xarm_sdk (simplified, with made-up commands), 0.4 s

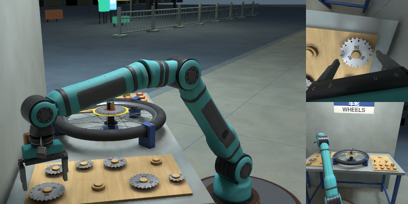R 900 316 56, 0 0 -100, 98 21 0, 110. Camera 884 1357 601, -29 -92 -28, -95 30 0
arm.set_servo_cartesian([899.9, 315.7, 55.9, -179.9, 0.2, 101.9])
arm.set_gripper_position(850)

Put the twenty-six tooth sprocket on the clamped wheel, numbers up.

arm.set_servo_cartesian([898.0, 315.6, 39.8, -179.9, 0.3, 102.4])
